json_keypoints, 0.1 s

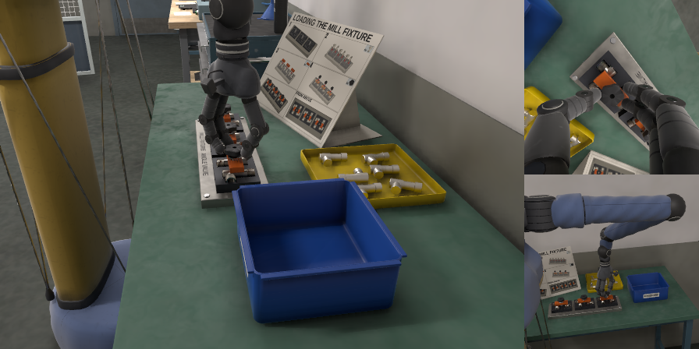R 447 -461 95, 0 1 -100, -80 60 1, 35, tips 0 -29 177, 15 29 178, -15 29 178. Base. Camera 485 -1256 456, 2 88 -47, 100 -2 0
{"arm": {"points": [447.4, -462.0, 215.2, 469.3, -477.6, 95.0, 424.9, -444.5, 95.3], "thumb": [0.0, -29.2, 177.0], "index": [15.2, 28.7, 178.0], "middle": [-15.2, 28.7, 178.1]}, "base": [0.0, 0.0, 0.000]}

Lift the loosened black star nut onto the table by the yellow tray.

{"arm": {"points": [447.5, -462.4, 215.0, 464.8, -476.4, 94.9, 429.8, -446.1, 95.2], "thumb": [0.0, -25.0, 176.0], "index": [15.2, 23.8, 177.5], "middle": [-15.2, 23.8, 177.6]}, "base": [0.0, 0.1, 0.000]}
